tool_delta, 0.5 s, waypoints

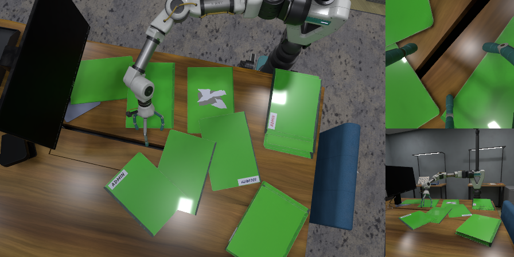R -211 1388 327, -3 87 -48, 1 49 87, 126, tips 0 -69 200, 61 35 200, -60 34 200. Base. Camera 1418, 1 97 25, 100 -1 0

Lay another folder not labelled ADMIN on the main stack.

R499500499500500500501t500500500i499500499m500500500 B478496500
